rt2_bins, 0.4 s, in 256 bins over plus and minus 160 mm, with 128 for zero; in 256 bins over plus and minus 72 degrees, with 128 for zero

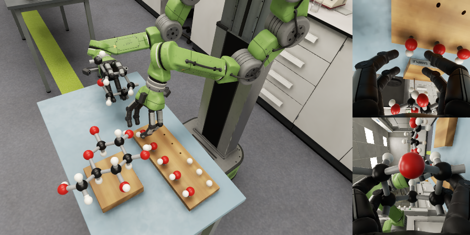R 496 -41 149, 21 98 3, 4 2 -100, 92, tips 16 -56 146, 18 53 145, -18 53 145, -18 -49 145. L 502 109 84, 41 7 -91, -17 99 0, 45, tips 19 31 146, 18 -31 146, -18 -30 146, -18 30 146. Base. Camera 781 573 716, -47 -50 -73, -78 62 8

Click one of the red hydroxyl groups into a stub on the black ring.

0 128 128 128 128 128 128 99 128 128 128 128 128 128 128 128 128 128 128 128 129 127 114 128 128 128 197 128 121 128 128 136 128 128 135 128 128 121 128 128 128 128
